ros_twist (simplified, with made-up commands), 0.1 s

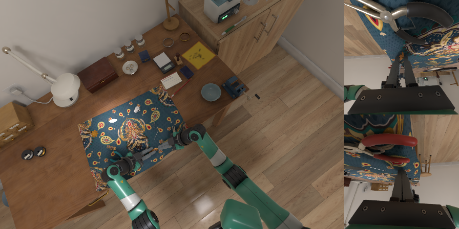R 545 71 767, 22 73 -65, -96 29 0, 0. L 552 120 766, 14 -69 -71, 98 20 1, 11. Base. Camera 360 3 1697, 32 -7 -95, -48 -87 -10

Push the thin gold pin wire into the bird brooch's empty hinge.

right_twist: {linear: {x: -0.001, y: 0.008, z: 0.000}, angular: {x: 0.00, y: 0.00, z: 0.00}}
right_gripper: {position: 0.000}
left_twist: {linear: {x: 0.000, y: 0.000, z: 0.000}, angular: {x: 0.00, y: 0.00, z: 0.00}}
left_gripper: {position: 0.006}
cmd_vel: {linear: {x: 0.000, y: 0.000}, angular: {z: 0.00}}
